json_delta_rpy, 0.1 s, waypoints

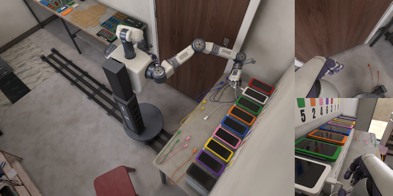R 393 -701 922, -19 -49 -85, -98 13 14, 11, tips 17 29 107, 17 66 108, 6 43 74, -10 40 66, -22 39 60. L 364 64 785, -50 -44 -74, -86 21 46, 96, tips 15 12 123, 21 -106 124, 4 -106 125, -13 -107 122, -28 -104 102. Base. Camera -589 -728 2104, 39 39 -84, 59 -80 -10

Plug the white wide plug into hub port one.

{"right": {"position": {"x": 0.0, "y": 0.3, "z": 27.8}, "grip": 0.12, "thumb": {"thumb_x": -0.1, "thumb_y": 0.0, "thumb_z": 0.0}, "index": {"index_x": 0.0, "index_y": 1.2, "index_z": 0.1}, "middle": {"middle_x": 0.0, "middle_y": 0.0, "middle_z": 0.4}, "little": {"little_x": 0.2, "little_y": 0.0, "little_z": 0.1}}, "left": {"position": {"x": 0.2, "y": 0.0, "z": 26.9}}, "base": {"forward": 0.0, "left": -0.4, "turn_left": -0.1}}
